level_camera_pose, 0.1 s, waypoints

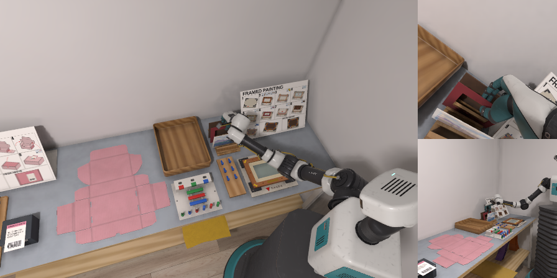R 162 1166 906, -3 99 10, -28 -11 95, 15, tips 15 31 124, 23 61 126, 6 62 125, -10 40 66, -22 39 60. Base. Camera 1292, 5 82 57, 100 -6 0
R541791477497599510472489595015t500500500i500500500m500500500r500500500l500500500 B500500500

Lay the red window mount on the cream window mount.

R540791477497599511471488595005t500505500i500494500m500495500r500499499l500499499
